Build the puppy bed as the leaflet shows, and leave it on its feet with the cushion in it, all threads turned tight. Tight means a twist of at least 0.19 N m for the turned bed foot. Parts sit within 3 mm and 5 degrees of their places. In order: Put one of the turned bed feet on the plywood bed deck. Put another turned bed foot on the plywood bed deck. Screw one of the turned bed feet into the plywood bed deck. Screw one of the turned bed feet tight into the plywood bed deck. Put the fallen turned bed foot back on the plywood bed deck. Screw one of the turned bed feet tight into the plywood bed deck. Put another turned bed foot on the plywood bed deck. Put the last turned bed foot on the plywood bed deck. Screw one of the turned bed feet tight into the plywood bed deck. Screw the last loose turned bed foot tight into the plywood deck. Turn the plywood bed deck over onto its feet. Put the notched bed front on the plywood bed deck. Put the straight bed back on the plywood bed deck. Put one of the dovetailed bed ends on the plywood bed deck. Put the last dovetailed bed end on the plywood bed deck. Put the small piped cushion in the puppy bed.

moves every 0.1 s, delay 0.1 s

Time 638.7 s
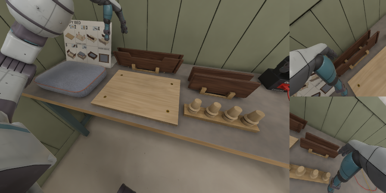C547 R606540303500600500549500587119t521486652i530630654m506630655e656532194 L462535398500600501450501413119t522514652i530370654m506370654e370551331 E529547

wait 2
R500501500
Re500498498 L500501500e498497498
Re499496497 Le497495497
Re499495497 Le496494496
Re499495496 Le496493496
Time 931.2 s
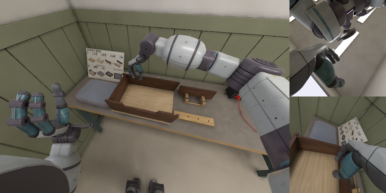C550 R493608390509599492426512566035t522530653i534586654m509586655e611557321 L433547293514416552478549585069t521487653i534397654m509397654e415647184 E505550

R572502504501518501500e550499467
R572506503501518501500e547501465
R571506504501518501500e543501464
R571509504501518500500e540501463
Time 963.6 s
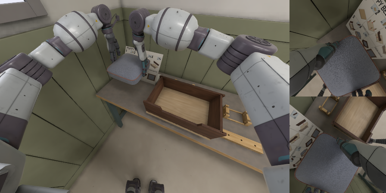C550 R476586406434567535559575468033t572628592i538676621m505687629e586542332 L463585413567566466559425470033t572372592i538324620m506314630e384556328 E505550

Ri499482515 L511500493m500508508
Ri499483514
Ri499485513m500490509 Li499515514
hold
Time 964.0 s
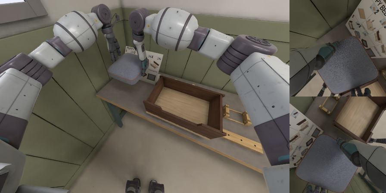C550 R476586407433566535558575469029t572628592i537672624m505684632e586542333 L463585413567566466558424470031t572372592i538325622m506315631e384557328 E505550

R507499494i499487511m501492507 L523501488i499513512
R527498482503499505500m501493506 L543500476i499513512m500503502
R544498473i499488510m501494505 L559499467m500502501
R550497470i499489509m501495504 L563497465498501496500i499512511m500503503
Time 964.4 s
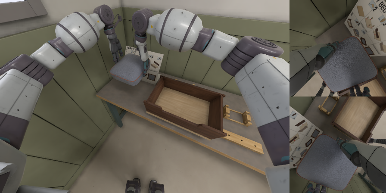C550 R484586402433565536557576469029t572628592i537672625m505683633e600544328 L473586408568565465557424470031t572372592i538326623m506316632e387559328 E505550

R550497471i499490508m501498502 L562498465m500502502
R547498472i500493507m501500501 L558500466i499512510m500501501
R545500472i500494505m502501500e553503466 L556501467497501496500i499511510m500499500
R546500471501498503500i500494505 L556499467i499509508m500499499
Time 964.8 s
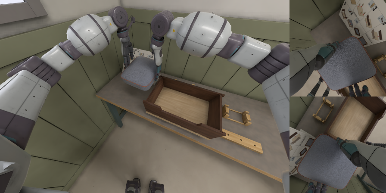C550 R505585390432564537556577470031t572628592i537673624m506685631e620545316 L494585396568565466557424470030t572372592i537327624m506316632e392562332 E505550

R549498471i500494506m501498502 L557499467m500497496
R550498470i499493507m500498502 L558498466i499507507m500496495
R550498470i499494506m500499501 L558499466i500506506
R549498470i499495505m500499501 L557499467499500497500i500506505
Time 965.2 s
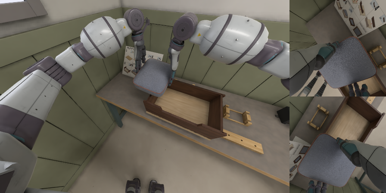C550 R525585378431563536556578471032t572628592i538675622m507687629e639545300 L516585383569564465556423471033t572372592i537326623m506312627e403564336 E505550

R549498471501498502500i500496505m500499500e541499450 L555499468i500506506m500499499
R549499471i500496505m500500499e538497448 L555498467i499505505
R549498470i500496505m500501499 L555498467
R550498470m501500500 L556498467i499505505
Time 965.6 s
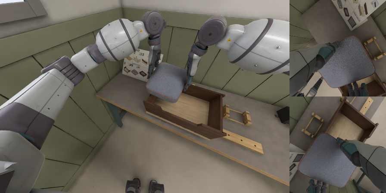C550 R546585366431563536556578471034t572628592i538677621m506688627e654545280 L537584371570563466556422471034t572372592i538325622m506311626e417565340 E505550

R550499470i499496505 L555500467i500504505
R549500471i499495506m500499501 L554500468499500499500i500504505
R540507476i499495505 L544508474i500505505
R528518483 L532518480i500504504
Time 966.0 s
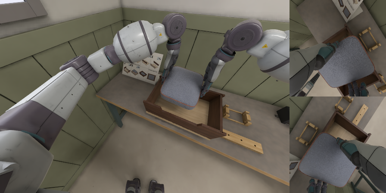C550 R568586354430562536555578472035t572628592i537677620m506689626e664544258 L560585358569563466556423472035t572372592i538323620m506310626e432565343 E505550

R514531490i500494506 L518531489
R503539497i500496503m500501499e504507487 L508539495i499505506
R497542501i501497502e501508495 L502544499i499506507
R497543501i501497501e500509498 L501544499
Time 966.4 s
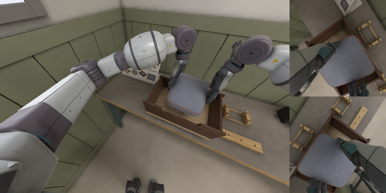C550 R573598351430562535556578471033t572628592i537675623m506689626e666547252 L564598355569563465556422472036t572372592i538321618m506310625e434573341 E505550

R498539500i501498500 L502540498
R499537499i500498499 L503538496i500507507
R499532500 L503533498
R498531500i500497502 L501531498
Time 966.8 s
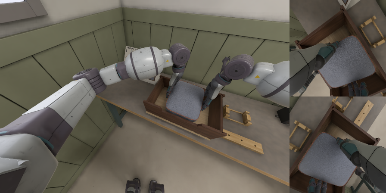C550 R573614351430562535555578472036t572628592i538678617m506690625e666551252 L564614355570563465556422472035t572372592i537324620m506310626e433580339 E505550

R497527500i500496503 L501527499
R497521500i500496504m500499502 L501522498
R498512500m500498503 L502513499
R498505500i500496506
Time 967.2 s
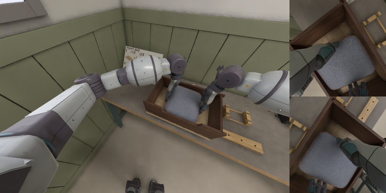C550 R573624351430562535556578472036t572628592i538678616m506691624e666554252 L564624355570563465556422472035t572372592i538324620m506310626e433585337 E505550

Rm500499501 Li499504505
Ri500495506m500499501
Ri500495506
R498501501m500498502
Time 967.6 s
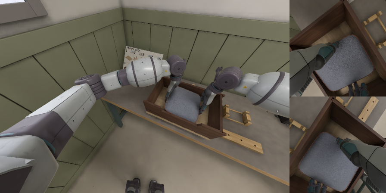C550 R573625351431563535557577471036t572628592i538678617m506691624e666554253 L564625356570563466556422472035t572372592i538323619m506310625e433585337 E505550

R499502502i499494508m500497503 L504500499i500505505
R501502502 L505500499
R502502501 L504501500
R506502499i500494507m501497503 L500501502
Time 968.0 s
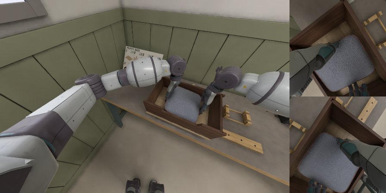C550 R574625351432564535557577471035t572628592i537677619m505690626e666554253 L565625356570563466556422472035t572372592i537323619m506310625e433585337 E505550

R510502497 L494501505i500505506
R514502494i501496505m501500500 L488500507
R517501492i501498502m500502498 L483499509
R517499491501499502500i501499501 L483499508i501501502
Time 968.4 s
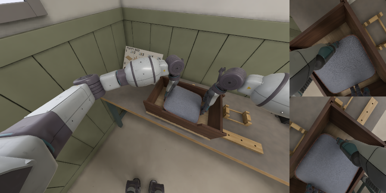C550 R578625349431563535556578471032t572628592i537673624m506688627e667553246 L561625358570562465556422472033t572372592i537327624m506310626e429585336 E505550

R516497491i501502498 L483498508i501500500
R514496493i500503497 L486496507i500501501
R512495494i500503497 L488494506i500498498
R510493495 L490493505i500500499
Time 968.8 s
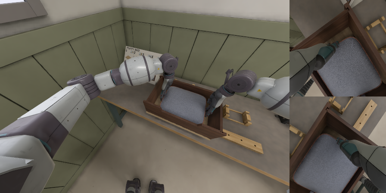C550 R585624346430562535555579472034t572628592i538676621m506689626e669550240 L555624361570562465555421472033t572372592i538327624m506310626e424584336 E505550

R509491495i500501499 L490492505i500497497
R509488496i500501499 L491489505i500498497
R508486496i499500500 L492485504i500498497
R507480497i500499500 L494480503
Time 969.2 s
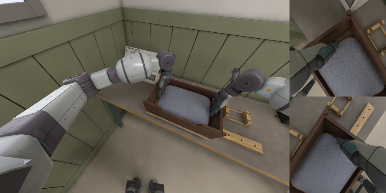C550 R589620344429562535555579472035t572628592i538678619m506689626e670548235 L551620363570562465555421472035t572372592i538324622m506310626e421581336 E505550

R505474497 L495474503i500501500
R501466498 L497466501i500501500
R497461499 L499461499i500496495
R496456500 L502455497
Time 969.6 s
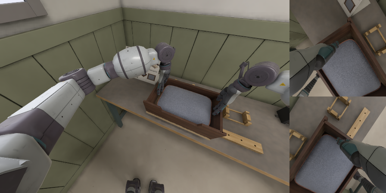C550 R590608343430562535555579472034t572628592i538677619m506689626e670545233 L549608363570562465555421472032t572372592i537329627m506310626e420575338 E505550

R497454500e501489500 L506454495
R503452497 L511452493
R512452494 L516452492
R518453491 L519453490i500501500
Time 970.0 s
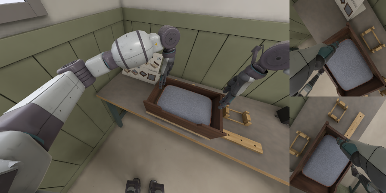C550 R590589342430562535555579472034t572628592i538677619m506689626e671541232 L552589362570562465555421472034t572372592i537326624m506310626e425565342 E505550

R519453491 L520452490i500497495
R514465493 L515464493e518484506
R506484497 L506485498
L500500500
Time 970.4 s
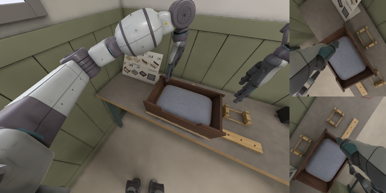C550 R597573339430562535555579472034t572628592i538677619m506689626e671539229 L558573358570562465556422472033t572372592i537326624m506310626e432558345 E505550

hold
Li500501500
Li501497495
hold
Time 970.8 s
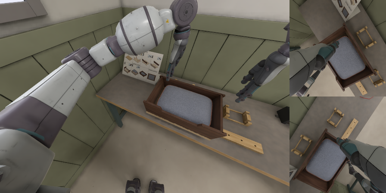C550 R597573339429562535555579472034t572628592i538677619m506689626e671539228 L558573358570562465555421472033t572372592i537328626m506310626e432558344 E505550

R501501499 L501499499
R501501500
L500500500i500501500
Li500496495
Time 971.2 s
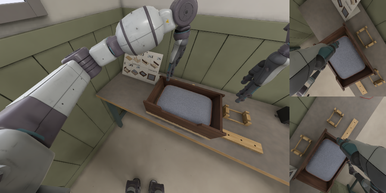C550 R597573339429562535555579473034t572628592i538677619m506689626e671539228 L558572358570562465555421472033t572372592i537326624m506310626e432558345 E505550

hold
R497504501 L502504499
R488518507 L508518497i500501500
R480532513 L514532495i500501500
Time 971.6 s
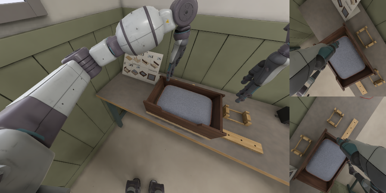C550 R596574339429562535555579473034t572628592i538677619m506689626e671540230 L559574358570562465555421472034t572372592i537325623m506310626e433559345 E505550

R476538515 L516539495i500501500
R476537514500501500500 L516537494i501494492
R475536513e496507523 L516536493
R475537511 L515536491
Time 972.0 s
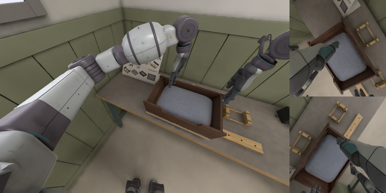C550 R586589345429562535555579472034t572628592i538677619m506689626e669544239 L565589355570562464555421472033t572372592i537328626m506310626e436567343 E505550

R476535511 L514536492500500500500
R480535509 L512535493
R487531507 L508532496i500501500
R494527503 L503527499i500497495
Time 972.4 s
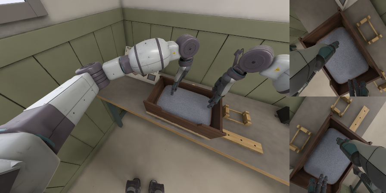C550 R577604349429562535555579472034t572628592i538677619m506689626e668548247 L571603352570562464555421472034t572372592i537326624m506310626e440574341 E505550

R498524501 L500523499
R499519500 L498519500
R497512501 L496514501
R494507503 L494510503i501496495
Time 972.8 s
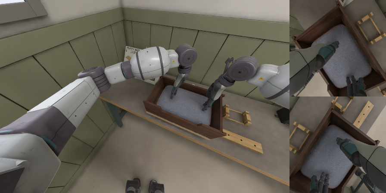C550 R576613350429562535555579472034t572628592i538677619m506689626e667551249 L571612353569563465556422471033t572372592i537326624m506310626e439578341 E505550

R492502505 L493504505i500501500
R492501505 L492502505i501497495
R493500504 L492502504
R494499503 L493501504m500497496
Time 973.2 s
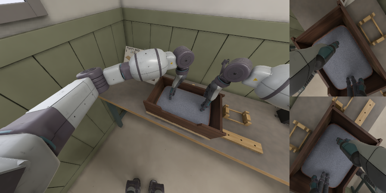C550 R573614352430562535555579472035t572628592i538677619m506690625e666552252 L568613354569563465556422472032t572372592i537328626m506313629e436578340 E505550

R495498503 L495500503m500496495
R497495502m500499502 L497496502i500501500
R499488501 L499488501i500497495
R500481500e502491498 L499481500
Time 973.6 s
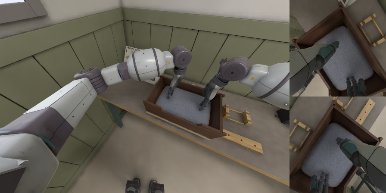C550 R571612352430562535555578472035t572628592i538677619m506690625e666552253 L566612354570562465556422472033t572372592i537328626m506310624e435577340 E505550

R502476499 L499476500m500501501
R506474496m500500499 L498474500
R515470492m500500499 L496468502
R524466489 L494466504i500501500m500500501
